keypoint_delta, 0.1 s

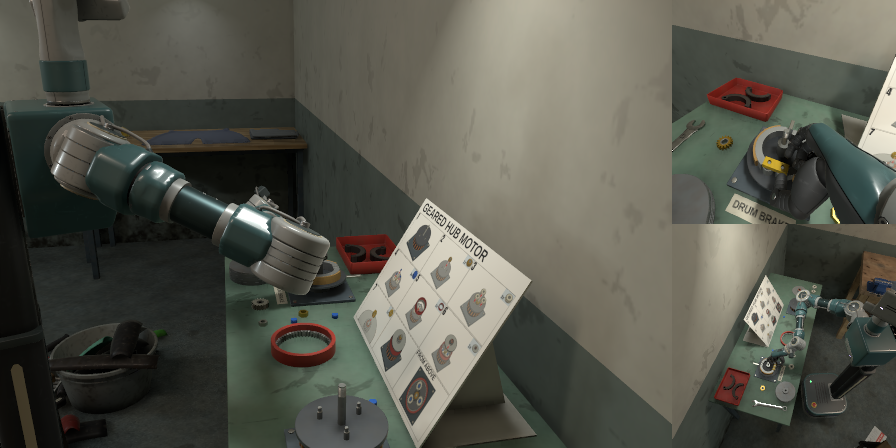R -76 519 1220, -8 88 46, 98 0 19, 13, tips 17 28 107, 17 68 108, 6 44 74, -10 41 65, -22 39 59. Base. Camera 585, 0 32 95, 100 -1 0

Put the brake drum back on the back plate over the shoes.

R497487504496503494505503496t500497500i499502500m500500500r500500500l500500500 B500500500
